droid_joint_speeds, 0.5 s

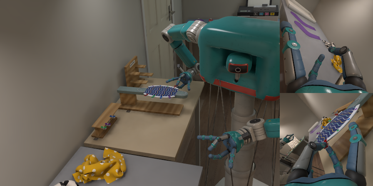R joints -34 74 -82 104 -115 -98 -37, 26 -424 128, 99 9 -9, -8 -9 -99, 0, tips 0 -7 122, 75 0 122, 0 7 121, -81 0 120. L joints 55 54 -87 115 -38 -58 -68, 535 159 245, 94 -34 -9, 8 -4 100, 18, tips 0 16 123, 95 0 110, 0 -16 123, -96 0 109. Torso joints 558. Base. Camera 1278 649 988, -58 -66 -48, -71 70 -10

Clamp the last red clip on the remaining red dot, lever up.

[0.02, 0.02, 0.02, 0.04, 0.02, 0.04, -0.01, 1.00, 0.000, 0.000, 0.000, 0.000, 0.000, 0.000, 0.000, 0.000, 0.000, 0.000, 0.000, 0.000, 0.00, 0.00, 0.00, 0.00, 0.00, 0.00, 0.00, 0.85, 0.000, 0.000, 0.000, 0.000, 0.000, 0.000, 0.000, 0.000, 0.000, 0.000, 0.000, 0.000, 0.000, 0.000, 0.000, 0.000]
